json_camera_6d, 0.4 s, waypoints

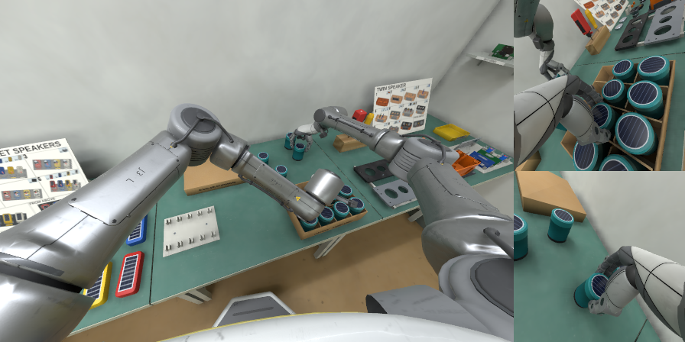R 220 -121 882, 0 67 74, -83 -41 38, 51, tips 13 16 134, 25 83 135, 7 84 135, -11 43 70. L 231 105 662, 0 67 74, -37 69 -62, 49, tips 13 -16 134, 26 -82 135, 6 -82 135, -11 -47 60. Base. Camera 649, 0 -67 -74
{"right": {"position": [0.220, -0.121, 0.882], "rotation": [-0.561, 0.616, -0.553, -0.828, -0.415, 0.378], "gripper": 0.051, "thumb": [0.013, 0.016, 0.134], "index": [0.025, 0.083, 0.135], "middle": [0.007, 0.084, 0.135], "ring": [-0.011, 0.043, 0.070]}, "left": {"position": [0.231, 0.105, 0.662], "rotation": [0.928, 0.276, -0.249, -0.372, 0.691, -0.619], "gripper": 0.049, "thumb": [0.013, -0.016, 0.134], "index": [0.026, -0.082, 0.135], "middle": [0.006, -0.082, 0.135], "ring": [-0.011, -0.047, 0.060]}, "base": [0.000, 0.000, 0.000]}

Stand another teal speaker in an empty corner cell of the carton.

{"right": {"position": [0.225, -0.142, 0.844], "rotation": [-0.557, 0.618, -0.555, -0.831, -0.411, 0.376], "gripper": 0.036, "thumb": [0.014, 0.034, 0.131], "index": [0.024, 0.074, 0.134], "middle": [0.006, 0.074, 0.133], "ring": [-0.011, 0.043, 0.066]}, "left": {"position": [0.231, 0.109, 0.667], "rotation": [0.928, 0.275, -0.250, -0.372, 0.694, -0.616], "gripper": 0.035, "thumb": [0.013, -0.015, 0.134], "index": [0.026, -0.081, 0.135], "middle": [0.006, -0.081, 0.135], "ring": [-0.011, -0.046, 0.061]}, "base": [0.000, 0.000, -0.001]}
